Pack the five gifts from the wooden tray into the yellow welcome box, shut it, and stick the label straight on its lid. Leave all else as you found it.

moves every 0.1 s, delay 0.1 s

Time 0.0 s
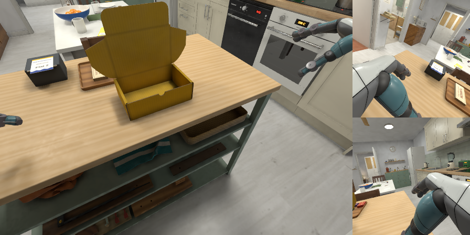C546 R598556377432564536514463592119t521486652i530630654m506630655e636623264 L397566319528563573594496467119t521513652i530370654m506370654e368605191

hold
Li499500500m500502500
Li497500500m500524498
Li494500500m500554482
Li493500499m502566454
Lm503547449
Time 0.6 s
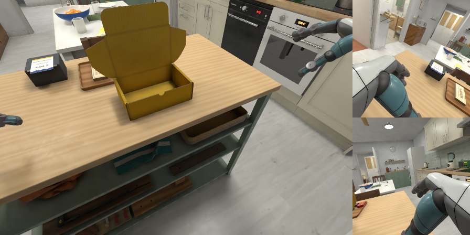C546 R598556377432564536514463592119t521486652i530630654m506630655e636623264 L397566319528563573594496468102t521514652i525371653m506412644e368605191

Lm502520464
hold
Lm500502492
Lm500500494
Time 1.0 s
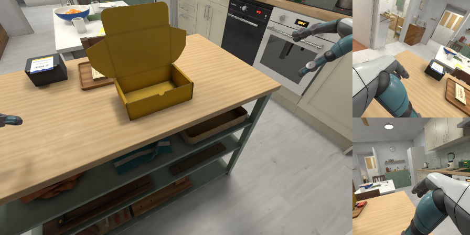C546 R598556377432564536514463592119t521486652i530630654m506630655e636623264 L397566319528563573594496468083t521514652i522374654m508445598e368605191

R500497500e503496497 L500497500e505504504
R500491500e509486493 L500490500m500500498e513508510
R500483500e513477491 L500482500e518507514
R500476499e514471492 L501476500e519502517
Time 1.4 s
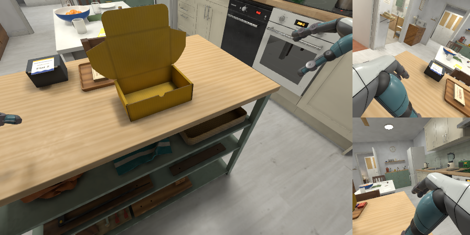C546 R598556377432564536514463592119t521486652i530630654m506630655e638622263 L397565319528563573594496467084t521514652i522375654m508445593e370608193

R500472499501500500500e513469495 L500472500e518497519
R500473500e511471496 L500473500e516494516
R501476501e508473497 L500476500500500501500e514492512
R500478500e506475497 L501478501e514491510
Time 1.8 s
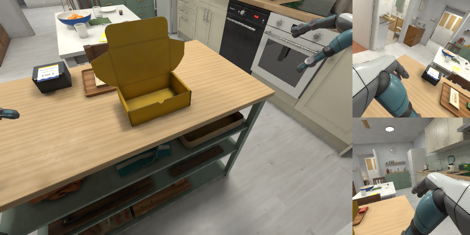C546 R597554379432564537513462591119t521486652i530630654m506630655e642619263 L396563321528562573594496467083t521514652i522375654m508446593e376617203

R500478500e505476497 L500479500e514490509
R500479500e505475497 L500479500e516491510
R500481500e505475496 L500481500e518492510
R500485500e503478493 L500486501e521495507
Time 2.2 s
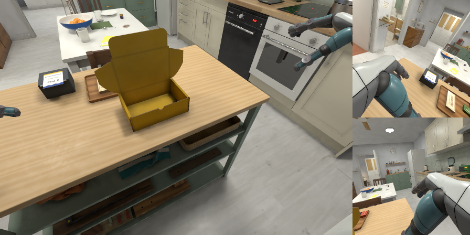C546 R596554382432564537513462591119t521486652i530630654m506630655e644618264 L395563323528562573594497467083t521514652i522375654m508446593e381622210

R500494501499500500500e503485493 Le522502506
Re503493495
R500502500
L500499500
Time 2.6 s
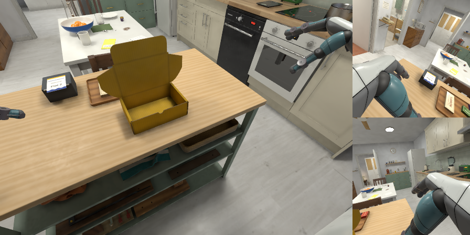C546 R595557383432564536513463592119t521486652i530630654m506630655e645616263 L394567325528563573594496467083t521514652i522375654m508446593e388627213

hold
hold
B500499501
L500500500500500499500 B500497502
B501494504
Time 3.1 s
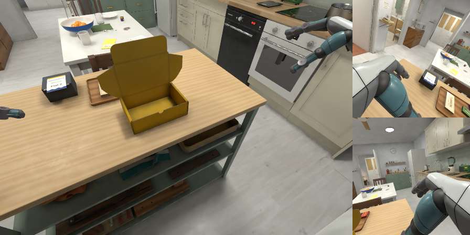C546 R595557383432564536513463592119t521486652i530630654m506630655e645616263 L394566325528563573594496467083t521514652i522375654m508446593e388627214

B501490506
L501499501 B501487508
B501484509
B502481511
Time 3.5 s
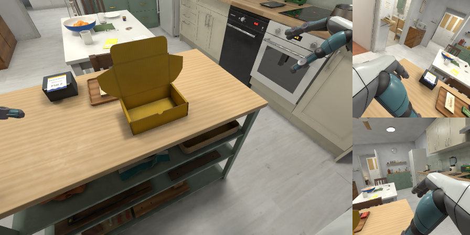C546 R595557383433564536513463592119t521486652i530630654m506630655e645616263 L394566325528562573594496467083t521514652i522375654m508446593e389627214

B502478513
B502476515
B502473516
B503471518
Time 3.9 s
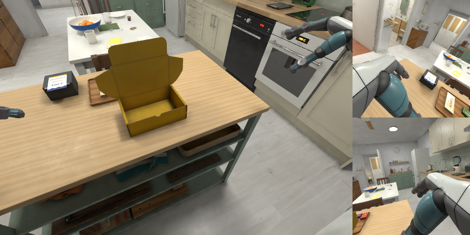C546 R595557383433564536513463592119t521486652i530630654m506630655e645616263 L394566325528562573594496467083t521514652i522375654m508446593e389627214

B503469519
B503467520
B504465521
B504463523
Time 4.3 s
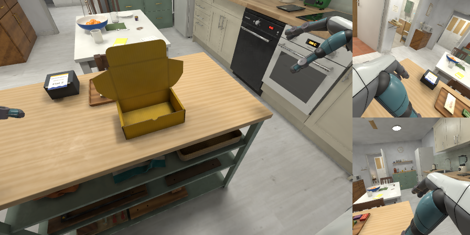C546 R595557383433564536513463592119t521486652i530630654m506630655e644616261 L394566325528562573594496467083t521514652i522375654m508446593e387627214

B504462523
B504461524
B504460524
B504460525
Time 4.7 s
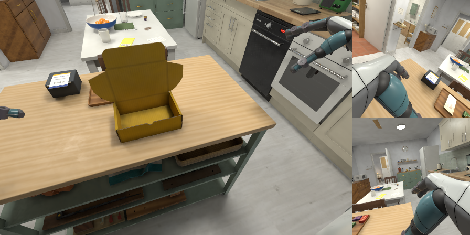C546 R595557383432564536513463592119t521486652i530630654m506630655e644616261 L394566325528562573594496467083t521514652i522375654m508446593e387627214

B504459525
B504459525
B504459524
B504460524
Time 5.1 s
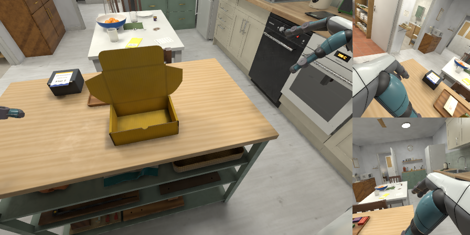C546 R595557383432564536513463592119t521486652i530630654m506630655e644616261 L394566325528562573594496467083t521514652i522375654m508446593e387627214

B504461524
B504461524
B504462523
B504464522
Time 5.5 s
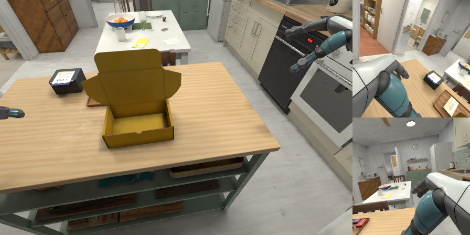C546 R595557383433564536513463592119t521486652i530630654m506630655e644616261 L394566325528562573594496467083t521514652i522375654m508446593e387627214

B504465521
B503467520
B503469519
B503472518
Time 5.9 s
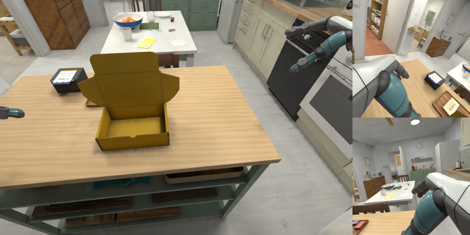C546 R595557383432564536513463592119t521486652i530630654m506630655e644616261 L394566324528562573594496467083t521514652i522375654m508446593e387627214

B502474516
B502476514
B502478513
B502481512
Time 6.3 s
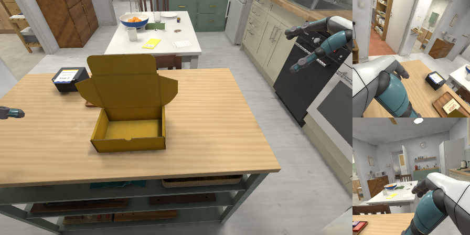C546 R595557383432564536513463592119t521486652i530630654m506630655e644616262 L394566325528562573594496467083t521514652i522375654m508446593e387627214

B501485510
B501488507
B501491505
B501494504
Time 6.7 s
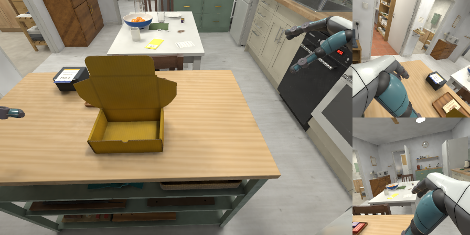C546 R595557383432564536513463592119t521486652i530630654m506630655e645616262 L394566325528562573594496467083t521514652i522375654m508446593e388627214

B500497502
hold
hold
hold
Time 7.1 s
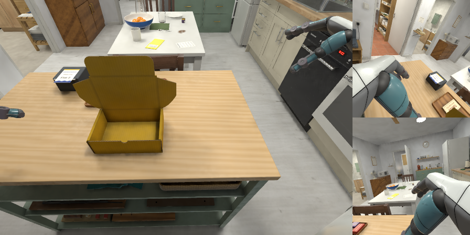C546 R595557383432564536513463592119t521486652i530630654m506630655e645616263 L394566325528563573594496467083t521514652i522375654m508446593e388627214

hold
hold
hold
Ri498500500m500488500
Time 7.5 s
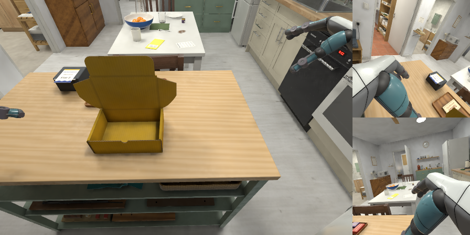C546 R595557383432564536513463592119t521486652i530630654m506630655e645616263 L394566325528563573594496467083t521514652i522375654m508446593e388627214

Ri495500500m500458491
Ri493500499m501433464
Ri494500499m503442446
Rm501470455
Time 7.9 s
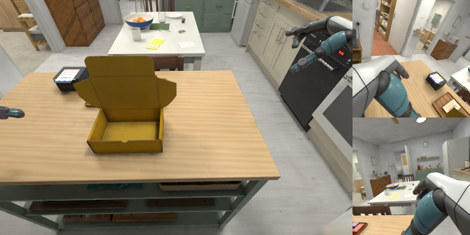C546 R595557383432564536513463592094t521486652i524629653m508572632e645616263 L394566325528562573594496467083t521514652i522375654m508446593e388627214

Rm500494477
Rm501498490
Rm501499494
hold
